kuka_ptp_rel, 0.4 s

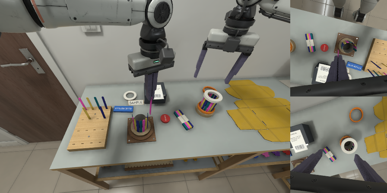R joints 113 51 -100 85 -76 99 -119, 501 -319 1046, 0 0 -100, -45 -89 0, 108. L joints 115 -1 -104 75 118 -84 -89, 444 -59 1019, -1 0 -100, -34 94 0, 1. Torso joints 350. Base. Camera 150 -8 1320, 69 -7 -72, -11 -99 0

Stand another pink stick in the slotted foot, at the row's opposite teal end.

R: PTP_REL {A1 0.06, A2 -0.02, A3 0.02, A4 -0.03, A5 0.03, A6 0.07, A7 0.00}
L: PTP_REL {A1 -3.36, A2 1.34, A3 -2.88, A4 4.28, A5 -3.21, A6 4.76, A7 1.93}
L: GRIP(0.0)
